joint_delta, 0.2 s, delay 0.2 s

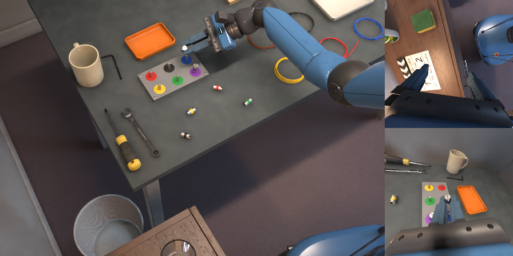R joints 102 31 51 63 -69 65, 139 -835 86, 75 -46 -47, -28 -87 40, 13. L joints -37 16 107 3 -110 93, 451 -77 150, 14 -17 -97, -80 56 -22, 94. Torso joints 760. Camera 624 -273 989, -32 -35 -88, -76 65 2

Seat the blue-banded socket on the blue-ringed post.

R503498504476522683487
